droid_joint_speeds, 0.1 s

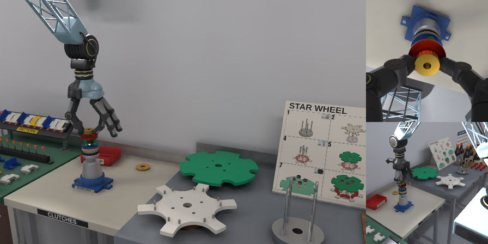R joints -12 27 -10 110 6 43 72, 670 38 216, 0 -1 -100, 29 -96 1, 29, tips 0 -27 175, 30 98 175, 0 25 178, -30 98 175. Torso joints 536. Base. Camera -260 -703 595, 88 37 -29, 39 -92 1

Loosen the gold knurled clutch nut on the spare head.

[0.40, -0.02, 0.47, 0.00, -0.27, -0.02, -1.56, 0.90, 0.000, 0.000, 0.000, 0.000, -0.010, -0.001, 0.000, 0.000, 0.000, 0.000, -0.010, 0.001, -0.001, 0.000, 0.000, 0.00]
